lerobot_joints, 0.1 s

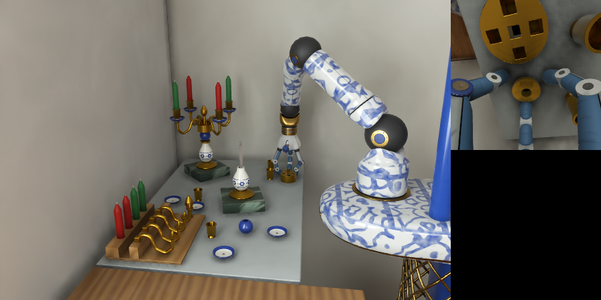R joints 25 46 -36 104 39 43 -48, 348 -365 815, 1 0 -100, 83 -56 1, 52, tips 0 -34 146, 29 17 146, -30 17 147. Torso joints 512. Base. Camera 258 1178 1395, 21 -93 -30, -98 -21 -3
{"j1.pos": 25.2, "j2.pos": 45.8, "j3.pos": -35.6, "j4.pos": 104.1, "j5.pos": 38.7, "j6.pos": 42.6, "j7.pos": -48.1, "grip.pos": 37, "thumb_x.pos": 0.0, "thumb_y.pos": -33.8, "thumb_z.pos": 146.4, "index_x.pos": 29.3, "index_y.pos": 16.7, "index_z.pos": 146.4, "middle_x.pos": -29.8, "middle_y.pos": 17.3, "middle_z.pos": 146.7, "t1.pos": 511.5, "forward.pos": 0.0, "left.pos": 0.0, "turn_left.pos": 0.0}

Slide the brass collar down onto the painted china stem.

{"j1.pos": 25.3, "j2.pos": 46.0, "j3.pos": -35.3, "j4.pos": 104.1, "j5.pos": 38.9, "j6.pos": 42.3, "j7.pos": -48.2, "grip.pos": 37, "thumb_x.pos": 0.0, "thumb_y.pos": -33.0, "thumb_z.pos": 146.6, "index_x.pos": 29.5, "index_y.pos": 16.7, "index_z.pos": 146.2, "middle_x.pos": -29.9, "middle_y.pos": 17.3, "middle_z.pos": 146.7, "t1.pos": 511.5, "forward.pos": 0.0, "left.pos": 0.1, "turn_left.pos": 0.0}
